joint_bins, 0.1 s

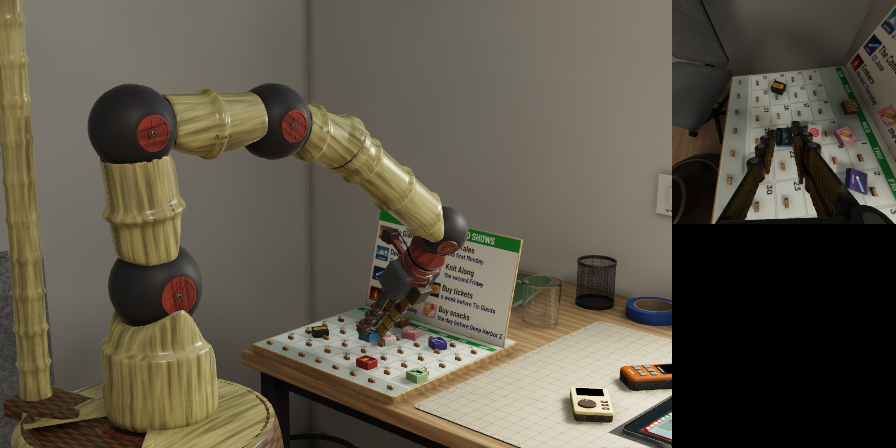R joints 17 -6 90 45 -134 -62 -118, 609 2 73, 17 61 -78, 96 -27 0, 25. Torso joints 118. Base. Camera -1053 -1011 785, 81 53 -26, 55 -84 -1

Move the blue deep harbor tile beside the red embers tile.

128 131 127 126 127 126 125 31 128 128 128 128
